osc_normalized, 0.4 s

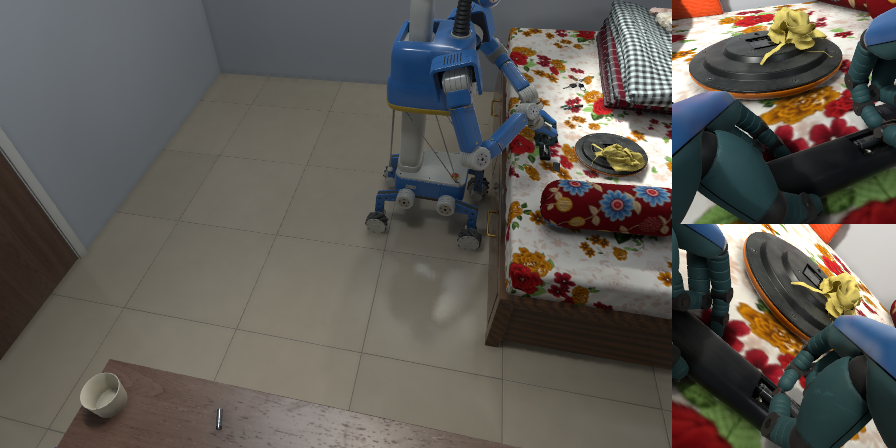R 487 -22 36, 6 1 -100, 100 7 6, 0, tips 18 36 106, 19 57 108, 6 45 63. L 489 63 14, 2 -60 -80, -100 -4 0, 27, tips 19 -17 124, 15 -73 125, 6 -45 63. Base. Camera 191 -1914 1429, -25 64 -73, 95 30 -6

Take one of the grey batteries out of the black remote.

[0.001, -0.002, 0.063, 0.000, 0.000, 0.000, 1.00, 0.000, 0.000, 0.000, 0.000, 0.000, 0.000, 0.000, 0.000, 0.000, 0.000, 0.000, 0.000, 0.000, 0.000, 0.000, 0.76, -0.010, 0.000, 0.000, 0.000, 0.000, 0.000, 0.000, 0.000, 0.000, 0.000, 0.000, 0.000]
